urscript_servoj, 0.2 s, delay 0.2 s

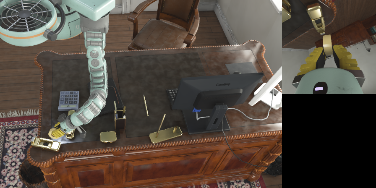R joints 53 7 -5 24 -59 -34 -97, 323 -385 197, -56 -50 -67, 49 -84 22, 15. Torso joints 728. Camera 1015 -814 1503, -31 53 -79, 80 59 8
servoj([0.9305, 0.1192, -0.0814, 0.4160, -1.0326, -0.5978, -1.6846])
rq_move(210)
set_torso([0.728])

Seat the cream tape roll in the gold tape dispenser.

servoj([1.0188, 0.1827, -0.0171, 0.2819, -0.9887, -0.5702, -1.5860])
rq_move(235)
